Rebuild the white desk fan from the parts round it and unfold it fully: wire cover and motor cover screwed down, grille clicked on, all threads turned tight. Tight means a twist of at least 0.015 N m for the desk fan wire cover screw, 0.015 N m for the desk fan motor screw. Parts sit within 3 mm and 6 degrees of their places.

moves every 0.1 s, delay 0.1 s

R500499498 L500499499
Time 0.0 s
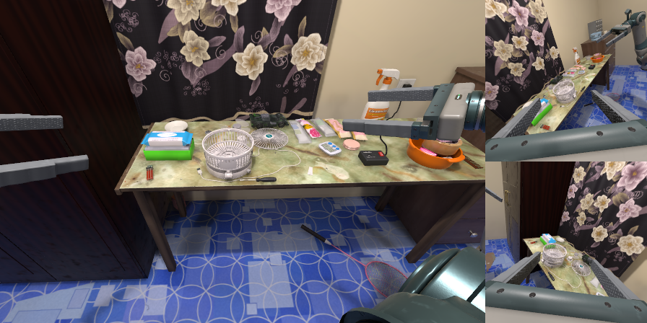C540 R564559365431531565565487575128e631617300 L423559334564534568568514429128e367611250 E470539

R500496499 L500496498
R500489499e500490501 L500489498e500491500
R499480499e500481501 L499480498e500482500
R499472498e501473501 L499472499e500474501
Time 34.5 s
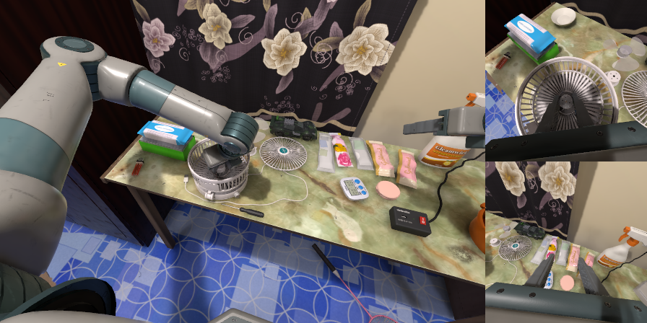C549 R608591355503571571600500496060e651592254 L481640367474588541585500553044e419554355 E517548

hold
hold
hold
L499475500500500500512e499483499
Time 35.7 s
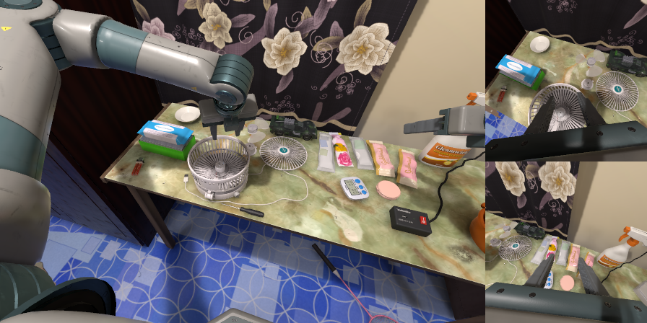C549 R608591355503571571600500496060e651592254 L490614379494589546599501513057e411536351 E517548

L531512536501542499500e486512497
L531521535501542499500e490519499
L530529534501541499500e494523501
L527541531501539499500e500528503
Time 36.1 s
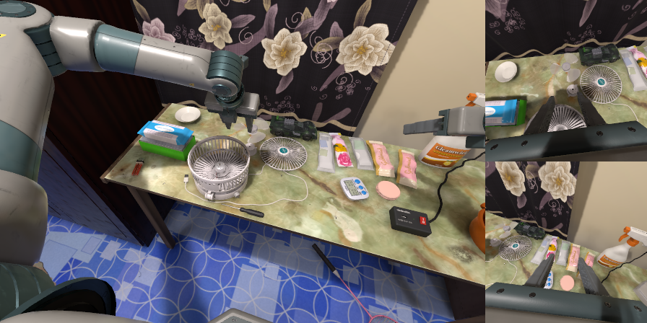C549 R608591355503571571600500496060e651592254 L499618389513589545596501472057e408539350 E517548

L524549526501534499500e504530504
L516553517500523499500
L508550508500513499500
L503535502
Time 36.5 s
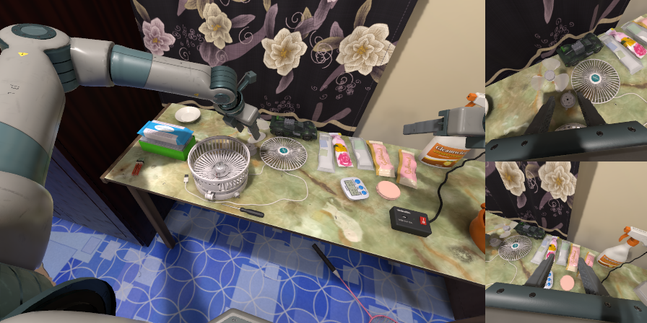C549 R608591355503571571600500496060e651592254 L506633397528589537580500440057e408547351 E517548

hold
hold
hold
L499500499
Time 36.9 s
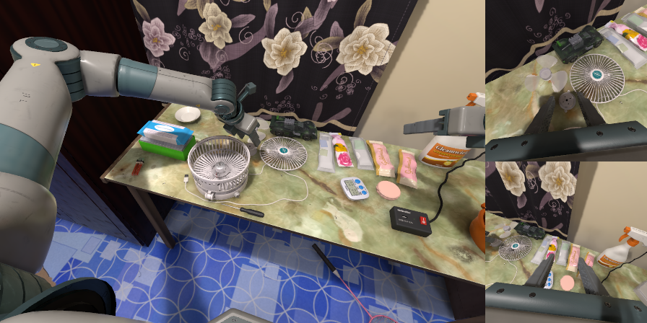C549 R608591355503571571600500496060e651592254 L507640398529588537578500438057e409553352 E517548

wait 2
Re499498498 L501507502500496500500
L503515504500493500500
L503520504
L502519502
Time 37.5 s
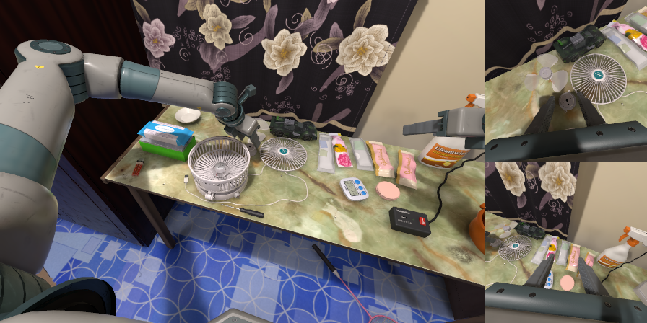C549 R608593355503571571600500496060e651593253 L507644399527588538581500442057e412556353 E517548

L500515500
L499510500
L499507499
L499505499
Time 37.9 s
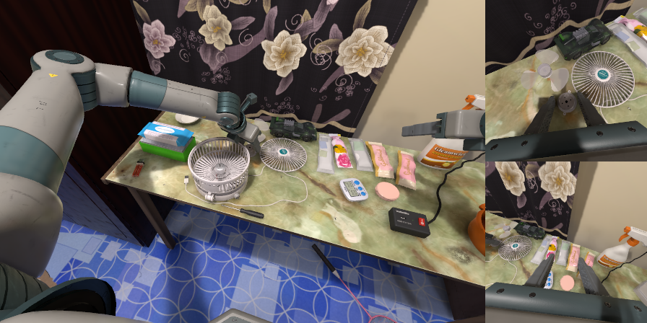C549 R608593355503571571600500496060e651593253 L507649399527588538582500443057e412559353 E517548

hold
hold
hold
L500499499
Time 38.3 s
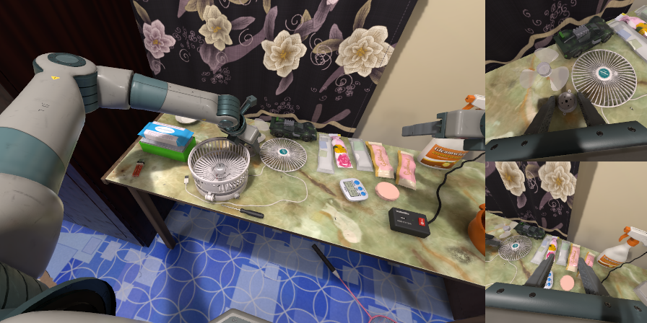C549 R608593355503571571600500496060e651593253 L507651399527588538582500443057e412560353 E517548

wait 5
L500499499
hold
hold
L500499499500500500492
hold
hold
L499499499500500500492
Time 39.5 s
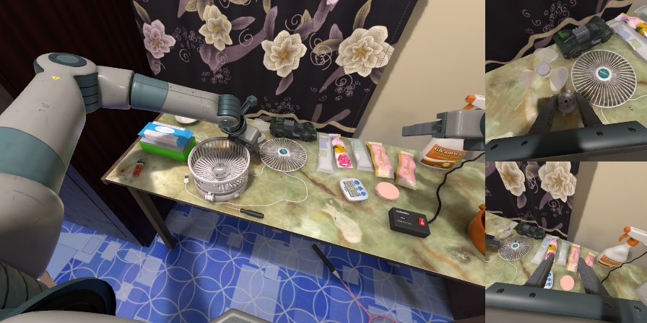C549 R608593355503571571600500496060e651593253 L507651399527588538582500443049e413560353 E517548

hold
L499499499500500500492
hold
hold
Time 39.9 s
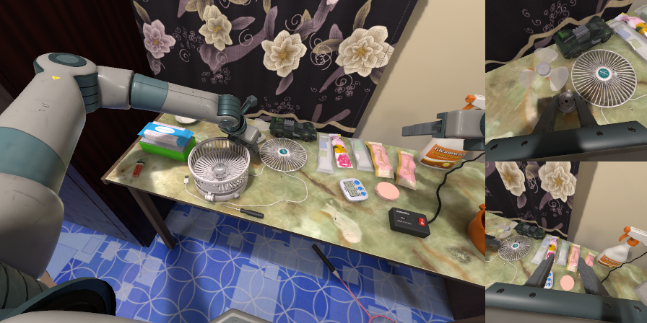C549 R608593355503571571600500496060e651593253 L507651399527588538582500443038e413560353 E517548

L500499500501500500492
hold
L500499499500500500492
hold
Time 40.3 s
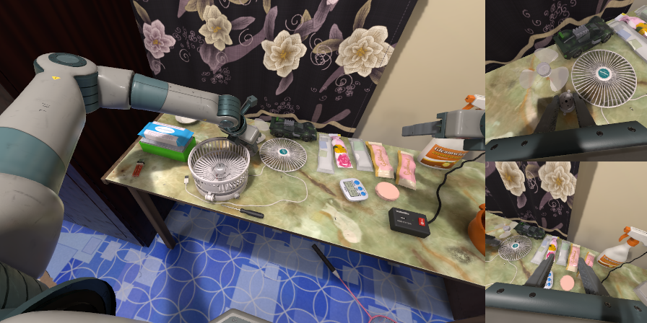C549 R608593355503571571600500496060e651593253 L507651399527588539582500443035e413560353 E517548

hold
hold
L499474499e498486500
L497450497500501500500e491471499
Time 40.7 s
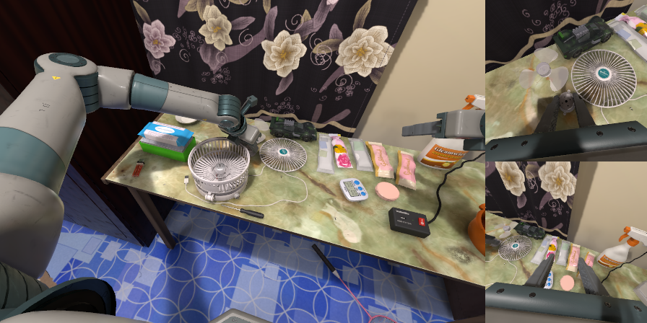C549 R608593355503571571600500496060e651593253 L507651399527588538582500443034e413560353 E517548

L492431494501504500500e481458494
L486428488500507500500e474458490
L481428485500511500500e470460486
L479428483499512500500e465461482
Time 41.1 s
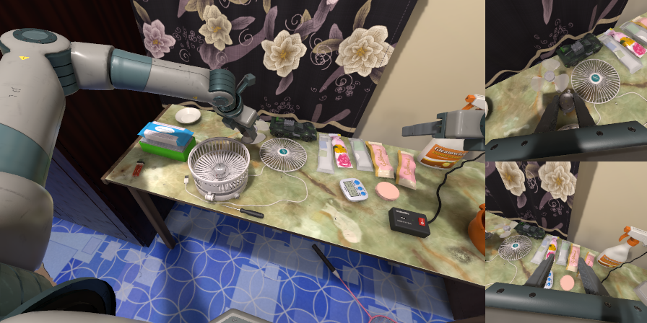C549 R608593355503571571600500496060e651593253 L504627396529588537578500438034e404546350 E517548

L476430481499514500500
L474432479500516500500
L466440473500520500500
L458450467500525500500
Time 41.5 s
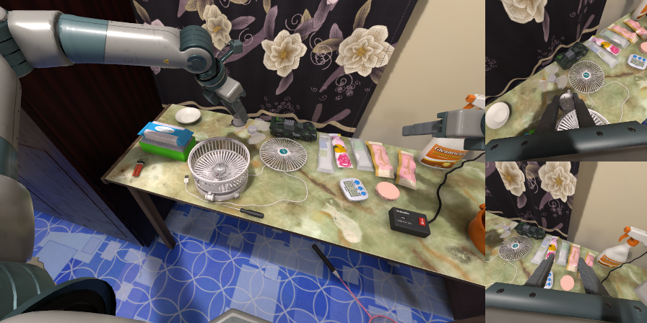C549 R608593355503571571600500496060e651593254 L497607391534588533568500427034e395537344 E517548

L450462460499529500500
L445474457499532500500e444505458
L446495457499531500500
L450518461500529501500
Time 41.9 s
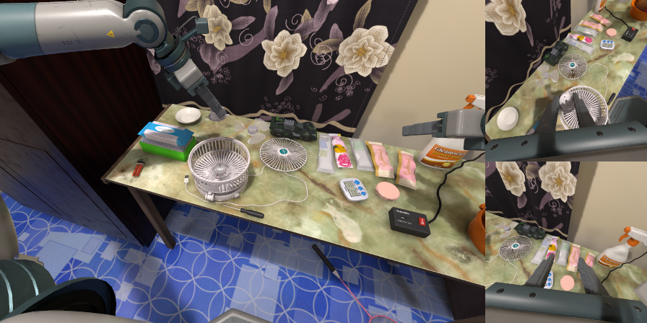C549 R608593355503571571600500496060e651593254 L481595379543588520542501409034e377536332 E517548

L457541466500525501500
L464555472500521500500
L471561476499517500500
L476559481499513500500
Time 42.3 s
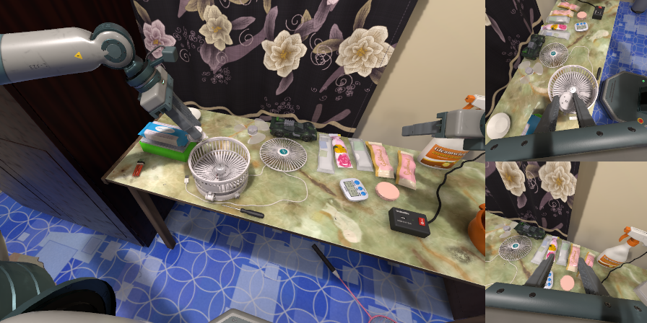C549 R608593355503571571600500496060e652593254 L467611367547588506513500401034e362546319 E517548

L485541487500509500500
L492522493
hold
L499501498500500501500
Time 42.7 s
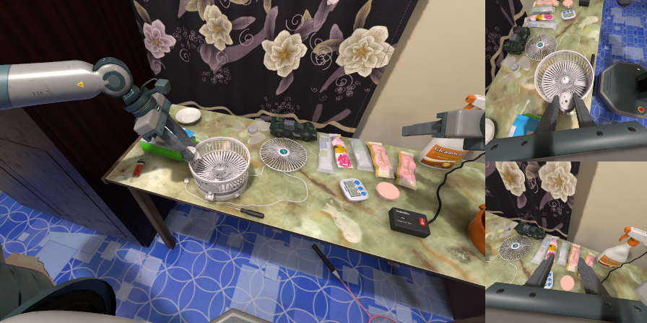C549 R608593355503571571600500496060e652593254 L463621364547588503505500400034e360550316 E517548

hold
L500499499
hold
hold
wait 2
